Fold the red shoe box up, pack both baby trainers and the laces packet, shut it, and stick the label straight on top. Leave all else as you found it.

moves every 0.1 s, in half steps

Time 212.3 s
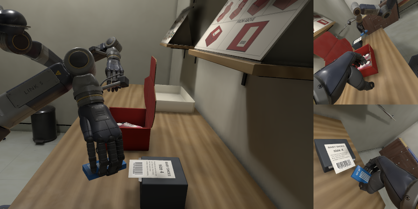C517 R477567355500600500562500422040t515518624i521574625m504574625r487573621l473570609e405558337 L450555482497598481470517594069t515495624i521411626m504411625r488411622l473412610e383546536

R493492530500490500500
R488490551500480500500
R486486567500472500500
R486484579500468500500e516494516
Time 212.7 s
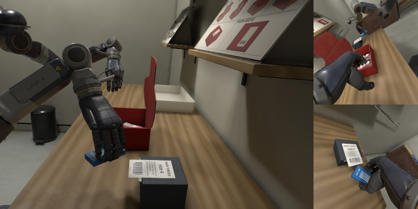C517 R474565367500600500575500434040t515518624i521574625m504574625r487573621l473570609e407558340 L450555482497598481470517594069t515495624i521411626m504411625r488411622l473412610e383546536

R488486585500466500500e520492518
R490492588500466500500e521494523
R495496588502466501500e521494528
R497496588503466499500e520492529
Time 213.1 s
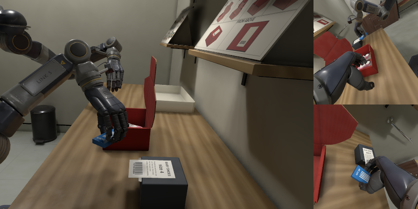C517 R473564387500600500589500455040t515518624i521574625m504574625r487573621l473570609e412557345 L450555482497598481470517594069t515495624i521411626m504411625r488411622l473412610e383546536

R499498589501466498500e520492529
R499500589500464500500e522490530
R497498588500464500500e521490532
R497498588501466498500e520490534
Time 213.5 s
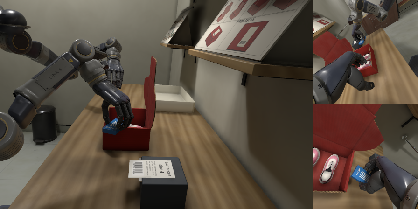C517 R473564407500600499598500481040t515518624i521574625m504574625r487573621l473570609e416555352 L450555482497598481470517594069t515495624i521411626m504411625r488411622l473412610e383546536

R497498588503466499500e520488534
R497498588502466501500
R497498588500466500500
R500500587501466498500
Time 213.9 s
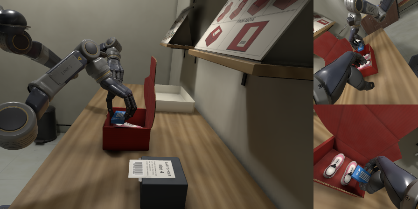C517 R473564427500600499600500507040t515518624i521574625m504574625r487573621l473570609e421552360 L450555482497598481470517594069t515495624i521411626m504411625r488411622l473412610e383546536

R499504584503466499500
R497516571502472501500
R498530554500478500500e501500519
R499546531501486498500t498511499i499494500r501499500e493512505
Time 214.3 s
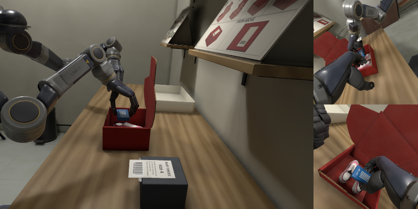C517 R473569441500600499596501527040t515518624i521574625m504574625r487573621l473570609e423550367 L450555482497598481470517594069t515495624i521411626m504411625r488411622l473412610e383546536

R498552512501494498500e486522497
R496546503
R498534499
R499522497
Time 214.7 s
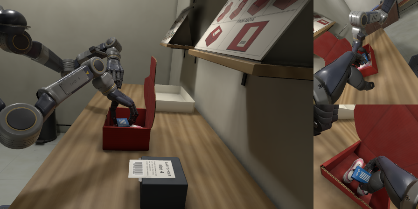C517 R473578443500600500596500528040t513518624i521573626m504574625r488573622l473570609e420555367 L450555482497598481470517594069t515495624i521411626m504411625r488411622l473412610e383546536

R499512497t501511498i500495499m500496499
hold
hold
hold
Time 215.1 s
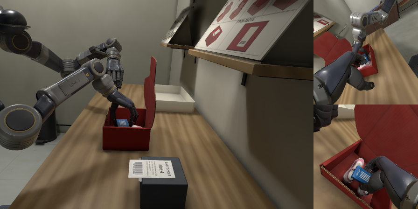C517 R473579443500600500596500528040t514518624i521574626m504574625r488574622l473570609e419555367 L450555482497598481470517594069t515495624i521411626m504411625r488411622l473412610e383546536

Re506492494
Re514476483
Re522462476
Re523456474
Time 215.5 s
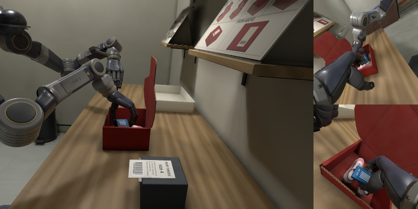C517 R473579442500600500596500528040t514519624i521574626m504574625r488574622l473570609e422551364 L450555482497598481470517594069t515495624i521411626m504411625r488411622l473412610e383546536

Re521460479
hold
hold
hold
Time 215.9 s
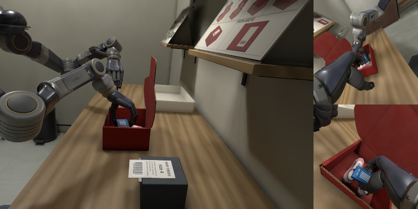C517 R473579442500600500596500528040t514519624i521574626m504574625r488574622l473570609e425546361 L450555482497598481470517594069t515495624i521411626m504411625r488411622l473412610e383546536

Rt501505500i500497500m500498500r500499500 L504502493503504499500t500492500i500507500m500508500r500508500l499505500
Rt500501500i500499500m500499500r500499500 L513506484504508497500t500488500i500510500m500512500r500512500l499509500
R498488499t500499500i500502500m500502500r500502500l500502500 L525514475506514497500t500488500i500510500m500512500r500512500
R498470499t500498500i500503500m500503500r500503500l500503500 L536520467511522497500t500489500i500511500m500510500
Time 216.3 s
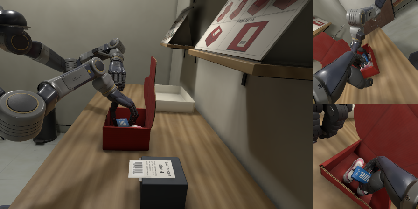C517 R473577442500600500596500528044t514517624i521575626m504575625r488575622l473571609e425545361 L455557479497599485478514597045t515483625i521422626m504424625r488423622l472422610e387545534

R498444499t500497500i500504500m500504500r500505500l500505500e514470503 L545522461512526495500t501491499i500505499m500502500r500504500l500503499
R499424497t500493500i500508500m500507500r500509500l500512500e519458503 L546524457513526493500t500501500i500503500m500502500r500503500l500500499
R502410496502500496500m500506500l500510500e519454506 L543524460513526493500t500496499i500504499m500502499r499503500l500504500
R504402497503500495500t501496500e518454508 L537520466512524495500t501482496i500512498m500507499
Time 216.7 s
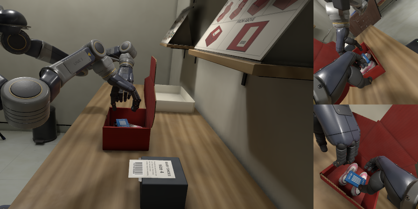C517 R474560442502600501596498528057t514510624i521583626m504582625r488583622l473582609e428537362 L465563471498600495499505600034t515477624i521429625m504428625r487427622l472424609e401539526

R505400498502500492500t501499500m500502500l500504500e518452510 L528514474509516496500t500496500i500502500m500501500r500501500
R507402499502502492500e516448509 L517508482505510496500t501488497i500506499m500504499
R507404499503502490500l500502500 L507504492t499510502i500495501m500498501
R510402499503500490500
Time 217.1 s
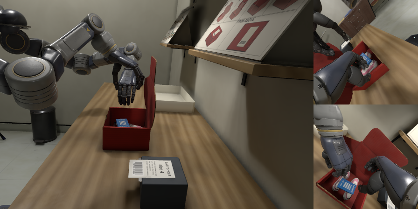C517 R476539442509600503596491527059t515510624i521584626m504583625r488584622l473586609e432526364 L469565468500600498505502600025t515471623i521432625m504430625r488428622l472426610e406536522

R511402497503500490500
R511404497503502490500
R510406499503502490500e506444510 Li500499500
R514408499503502490500
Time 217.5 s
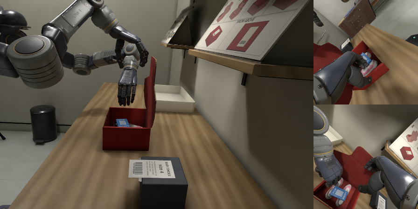C517 R479518442516599505595484526059t515510624i521584626m504583625r488584622l473586609e434514367 L469565468500600498505502600034t515478624i521429625m504428625r488428622l472426610e406536522

R530424500502500492500
R544444504501500494500
R559468505
R566486504
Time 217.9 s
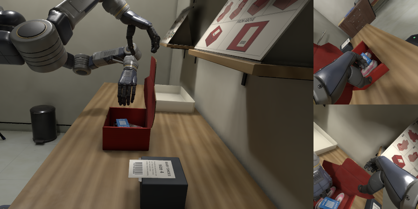C517 R491507443519598505595481526059t515510624i521584626m504583625r488584622l473586609e434506371 L469565468500600498505502600034t515478624i521429625m504428625r488428622l472426610e406536522

R554496505
R537498504
R516498500
R504498497
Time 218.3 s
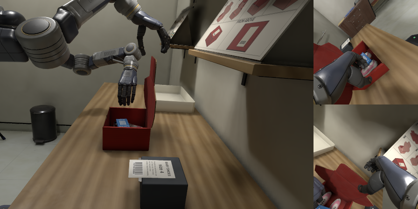C517 R498507444519598505595481526059t515510624i521584626m504583625r488584622l473586609e434504375 L469565468500600498505502600034t515478624i521429625m504428625r488428622l472426610e406536522

hold
hold
R496500498
hold
L499498497
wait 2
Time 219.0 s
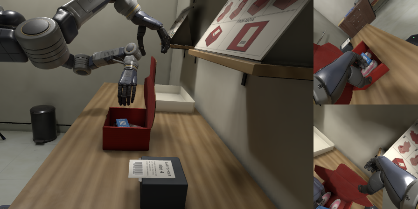C517 R498507444519598505595480526059t515510624i521584626m504583625r488584622l473586609e434505375 L469565468500600498505502600034t515478624i521429625m504428625r488428622l472426610e406536522

hold
R498504499t500509500i500493500m500492500r500492500l500491500e500498496 L496510498
R498510499t500512500i500489500m500488500r500488500l500488500 L496524498
R496518498t500512500i500489500m500488500r500488500l500489500 L498538499
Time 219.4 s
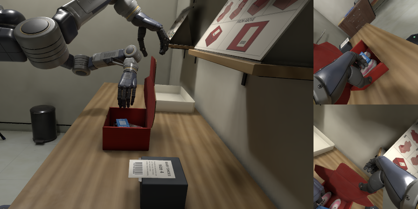C517 R498509444519598505595480526041t515519624i521575626m504574625r488575622l473576609e434504374 L469568468500600498505502600034t515478624i521429625m504428625r488428622l472426610e406537521

R496522498t500505499i500497499m500499500r500494500l500496500 L498548499
R498520499t501519496i500490498m500496499r500497500l500498500 L499552497
R499520497t500501500i500497500m500499500 L499552497
R497520496t501512497i500491498m500494499 L496552498e496516495
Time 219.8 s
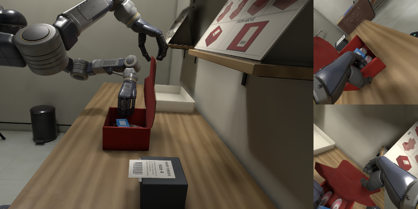C517 R498514444519598505595480526025t515530623i521568625m504570625r488570622l473573609e434508373 L469580468500600498505502600034t515478624i521429625m504428625r488428622l472426610e404543520

R496516498t500492502i500502501m500500501 L496546498
R496512498 L497534501
R496508498t499492502 L498522499
hold
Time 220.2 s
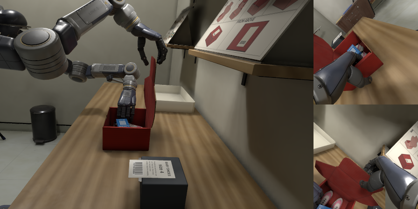C517 R498516444519598505595480526031t515524624i521569626m504570626r488570622l473572609e434510372 L469587468500600498505502600034t515478624i521429625m504428625r488428622l472426610e402546520

R498498499 L498500499
L498498499
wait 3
R496498498
hold
hold
R497498496t500505500i500495500m500495500r500495500l500496500 L498500499t500496500i500504500m500504500r500505500l500504500
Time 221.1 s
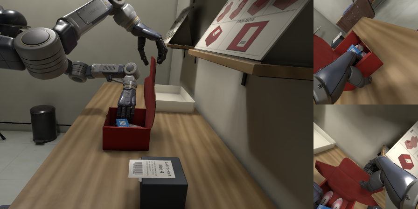C517 R498516444519598505595480526031t515524625i521569626m504570626r488570622l473572609e434510372 L469587468500600498505502600034t515478624i521429625m504429625r488428622l472426610e402546519

Rt500506500i500494500m500494500l500495500 L498504499t500495500m500505500
Rt500506500i500494500m500494500r500494500l500495500 L496506498t500495500i500504500m500505500r500506500l500504500
R496498498501500498500t500505500i500494500m500494500r500494500l500495500 L496508498t500496500i500504500m500505500r500506500l500505500
R494498499501500494500t500504500i500494500m500494500r500494500l500495500 L498512499t500496500i500504500m500505500r500506500l500505500
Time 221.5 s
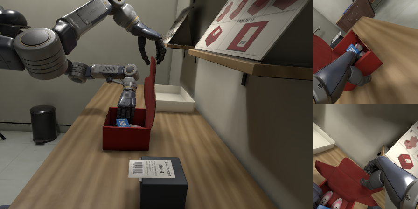C517 R498516444520598506594479526015t515531625i521561626m504562626r488562622l473565609e434510372 L469589468500600498505502600022t515472624i521434625m504435626r488436622l472433610e402546519

R492500498501500489500t500505500i500493500m500494500r500494500l500495500 L498514499t500496500i500505500m500505500r500506500l500506500
R488502498503500481500t500505500i500493500m500494500r500494500l500495500 L498512499t500496500i500505500m500505500r500506500l500506500
R482502495505500471500t500505500i500493500m500494500r500494500l500495500 L498510499t500496500i500505500m500506500r500506500l500506500
R480502496505500466500t500505500i500494499m500494499r500494499l500495500e495530463 L498508499t500496500i500505500m500505500r500506500l500506500
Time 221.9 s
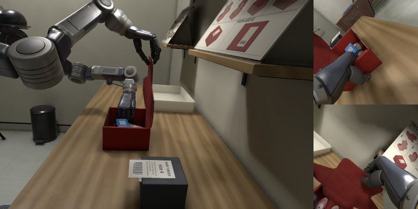C517 R496516444534594508590465525004t515536625i521555627m504555626r488555622l473560609e434515367 L469591467500600497505503600013t515468624i521439625m504441625r488443622l472439610e402547519

R480504496503500465500i500497499m500495499l500495500e493528462 L497510501t500501500i500505500m500505500r500506500l500506500
R477508496503500465500t500509497i500492497m500498499r500493500l500491500 Li500506500m500505500l500506500
R474512497503502465500t501517493i499488495m501498498l500492500 Li500506500m500505500
R471516495501502464500t502523490i498484494m501496497 Lt500499500i500508500m500504500
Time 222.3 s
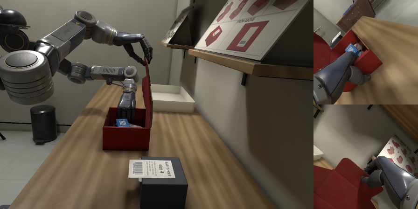C517 R492517443558581510578442523000t516538625i522553626m504552625r488549623l472552610e432522360 L469591467500600497505503600010t515470625i521442627m504447626r488448622l472446610e402548518

R468522496501502464500r501496498l501498499 Lt500493499i500505498m500501499r500503500l500503499
R468528496501504464500r501495497l502497499e487542479 Lt501484496i499508496m500502498
R472534496501504464500e485542485 Lt502477492i499512494m500505497
R477540496501504464500t501520491i501486494l501498499e484546484 Lt503477491i499512495m501506497r501504498
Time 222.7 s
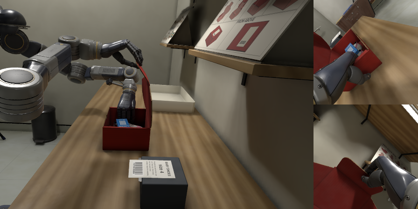C517 R484521442580559510556420521000t516540624i519553626m504552624r488549622l472550610e429531356 L469591467500600497505503600004t515466624i521446625m504448625r487450622l472449609e402548518

R481544497503504465500e482548488 Lt503477491i499512495m501507496r501505497l500502500
R486544497503504465500e482546492 Lm501507497
R488546498503504465500e481542497
R491548500503504465500 Lr500504498
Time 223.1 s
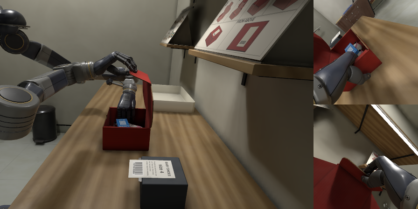C517 R481528442594534509532407518000t516539624i522552626m504551624r488548622l473549609e425540354 L469591467500600497505503600004t515466624i520446625m505448625r488451622l472451609e402547518

R496546500503504465500
R500546500503502465500
R504544500503502465500
R509542500502502467500
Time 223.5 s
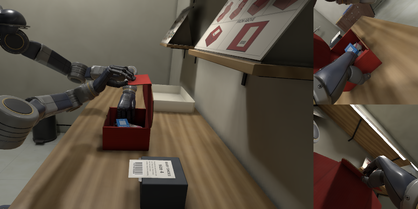C517 R480535442599507509506401514000t516539624i522552626m504551624r488548622l473549609e422547355 L469591467500600497505503600004t515466624i520446625m505448625r487451622l472451609e402547518

R511538501503502470500
R509528500502500476500t500521491m500498499
R506522501501500487500
R506514501500502496500
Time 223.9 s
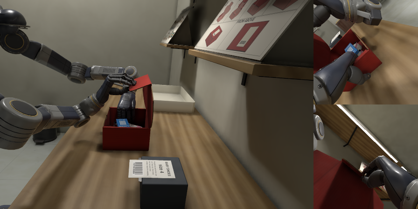C517 R481539442599491509490401512000t516538624i522553626m504551624r488548622l473549609e422549359 L469591467500600497505503600004t515466624i520446625m505448625r487451622l472451609e402547518

hold
L499510502502500501500t502477491i500511496r502505498
hold
hold
R502506501t500516494i499490496m500498500 L499508502t501483494i500508497m500505497r500503498
